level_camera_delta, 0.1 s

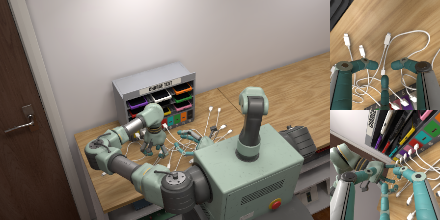R 27 1113 1091, -86 -1 50, -1 100 0, 44, tips 0 -30 147, 26 15 147, -26 15 147. L -81 1207 1093, 0 100 1, -97 0 -25, 32, tips 0 23 133, 21 -12 132, -21 -12 133. Base. Camera 1253, -2 66 75, 100 3 0

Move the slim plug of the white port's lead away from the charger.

R499502500500500500501t500500500i501500500m499500501 L443501460499483500498t500501500i499501500m501501500 B500500500
